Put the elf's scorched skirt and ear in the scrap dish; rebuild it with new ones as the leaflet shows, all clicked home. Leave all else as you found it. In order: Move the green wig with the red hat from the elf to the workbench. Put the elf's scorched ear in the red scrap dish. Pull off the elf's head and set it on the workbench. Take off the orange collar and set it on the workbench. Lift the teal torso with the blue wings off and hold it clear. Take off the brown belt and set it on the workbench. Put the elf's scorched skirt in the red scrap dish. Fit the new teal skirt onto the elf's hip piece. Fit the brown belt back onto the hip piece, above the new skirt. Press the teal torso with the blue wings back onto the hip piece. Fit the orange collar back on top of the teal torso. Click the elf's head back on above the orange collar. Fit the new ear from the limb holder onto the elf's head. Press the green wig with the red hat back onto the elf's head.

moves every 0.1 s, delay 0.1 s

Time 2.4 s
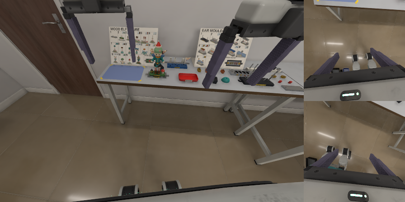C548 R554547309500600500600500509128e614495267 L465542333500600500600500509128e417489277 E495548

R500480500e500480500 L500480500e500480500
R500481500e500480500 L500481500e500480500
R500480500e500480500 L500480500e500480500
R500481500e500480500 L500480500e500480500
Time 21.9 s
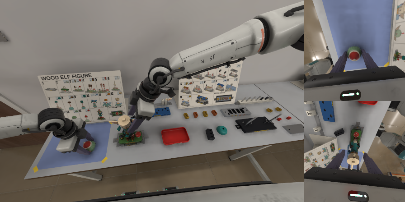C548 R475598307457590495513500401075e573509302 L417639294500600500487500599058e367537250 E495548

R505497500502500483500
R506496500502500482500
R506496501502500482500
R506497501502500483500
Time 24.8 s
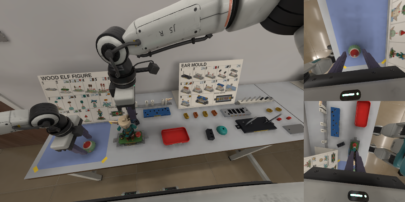C548 R479587307500600500512500401007e551499299 L417630294500600501487499599066e366534246 E495548

R510478500500504500500 L500450500e497484489
R521484500500510500500 L501449500
R530492501500515500500 L503449500
R536498501499518500500e532490493 L509450502
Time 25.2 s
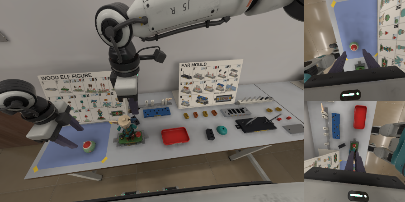C548 R484579308500600500505500400007e557494297 L417608294500600501487499599066e365528241 E495548

R538500501499518500500 L516453504499500500503
R539500501500518499500 L526460506
R539500501500518499500 L536469508499500500504
R539500501500518499500 L544480510e523475538
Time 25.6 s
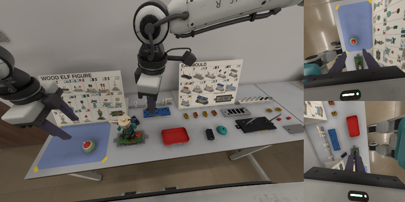C548 R501578308500600500478500402007e572491293 L424588296500600500487500599066e367521246 E495548

R539501501499519500500 L548489511e528476540
R537502501499519500500 L550495511
R535503501500518499500 L550499511
R532506500500518499500 L550500511
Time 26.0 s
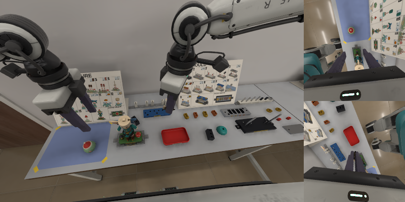C548 R517579309499600499451499413007e587491288 L444582300500600500487500599070e379512263 E495548

R530509500500518499500e521501487 L548502511
R527512501500518499500 L543512510e534496527
R524515501500517500500e519511494 L533524507
R524526500500512500500e523523500 L518530504
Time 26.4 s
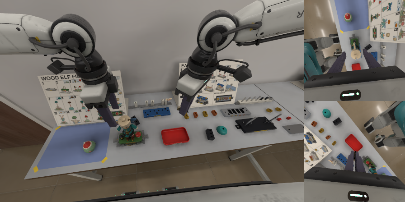C548 R530582309500600500429500429007e597491283 L465584305500600499487501599070e395508278 E495548

R525537500500506499500e524533505 L506531502
R519545501e520538509 L500525501
R512550501e511538512 L499518500
R505551500e505538514 L499509500
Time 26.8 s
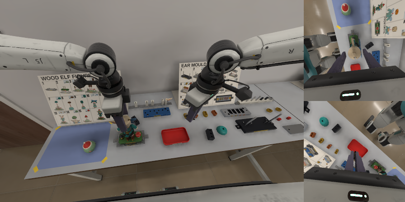C548 R540597309500600499421500438007e606505284 L470596306500600500487500599070e400513283 E495548

R501548500e499533514 L500503500
R500538500
R500526500
R500512500e501510502
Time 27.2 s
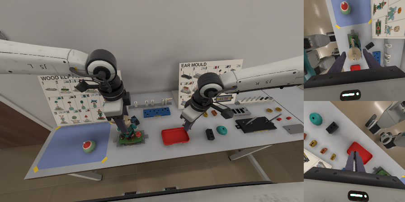C548 R542618309501600499422500438007e606518290 L469598306500600500487500599070e400514283 E495548

R500503500
R500500500
hold
hold
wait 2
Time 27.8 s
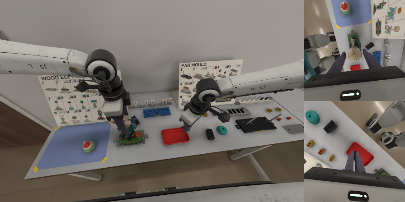C548 R542621309500600500422500438007e607521291 L469598306500600500487500599070e400514283 E495548

hold
R499512501
R499525502
R499531502500499501500e497525506
R499530501e499527504
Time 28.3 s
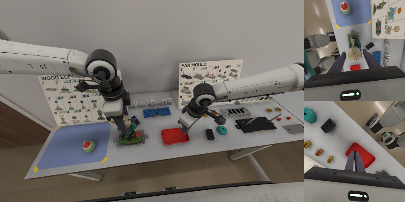C548 R541628309501600499422500438007e605523292 L469598306500600500487500599070e400514283 E495548

R501524501
R500515500501500500510
R500507500500500500506
R500502500
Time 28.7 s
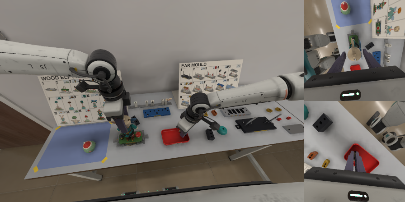C548 R541637310500600499422500437008e605532294 L469598306500600500487500599070e400514283 E495548

hold
hold
hold
hold
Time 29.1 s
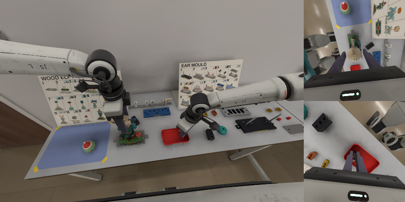C548 R541637310500600499422499437013e604532294 L469598306500600500487500599070e400514283 E495548

hold
R500487500
R499474500
R495463501
R491460500501499502514
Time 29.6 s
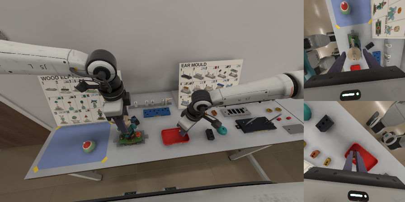C548 R541632310500600499422499437013e606529293 L469598306500600500487500599070e400514283 E495548

R487471501503495506500
R485486501504491511526
R483494501505489514500e516503486
R482496501506489514517
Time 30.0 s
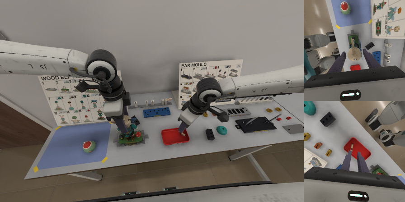C548 R536619310490599503427495432034e610525289 L469598306500600500487500599070e400514283 E495548

R479497501506490514500
R478498501505490515512
R478499501505489515500
R478498500506489514512
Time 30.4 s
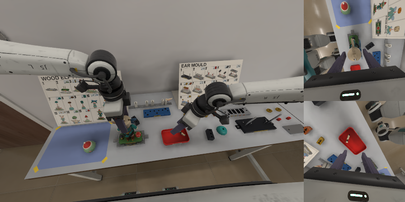C548 R527618310469595508441487420063e616529284 L469599306501600500487500599070e400514283 E495548

R478497500506490514500
R479497500506490515505
R479497500506490515500
R479497500506490514500
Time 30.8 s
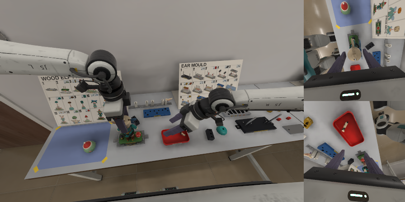C548 R518617311448585509458484411080e619534280 L469599306501600500487500599070e400514283 E495548

R479497499505489514500
R479496499505489514500
R479496499506489515500
R479496499506490515500
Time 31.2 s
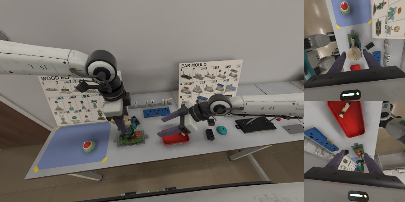C548 R508615310430571506476484404080e620539279 L469599306500600500487500599070e400514283 E495548

R480496499506490514500
R480496498507489514500
R480497497507489515500
R480497497506490515500
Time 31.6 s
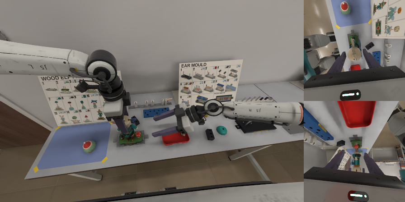C548 R499614310416554499495490401080e619551278 L469599306500600500487500599070e400514283 E495548

R480498497506490514500
R477500497505490512500
R465506496503494508500
R455512495
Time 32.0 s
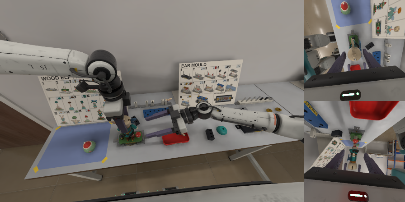C548 R490613308408536489511498401080e613565278 L469599306500600500487500599070e400514283 E495548

R455514494e470513520
R463513495e473508518
R473510497
R483507498
